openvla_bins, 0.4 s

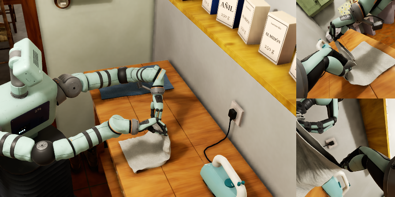R 65 144 1346, 74 61 29, 67 -73 -15, 0, tips 10 40 103, 17 44 106, 3 42 105. L 23 95 1477, -24 86 44, -38 -50 78, 2, tips 14 -35 103, 17 -50 105, 4 -50 105. Camera 1924, 4 -81 -59

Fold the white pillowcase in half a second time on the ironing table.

122 131 126 133 126 131 0 128 128 128 128 128 128 128 128 128 124 129 127 128 129 127 0 128 128 128 128 128 128 128 128 128
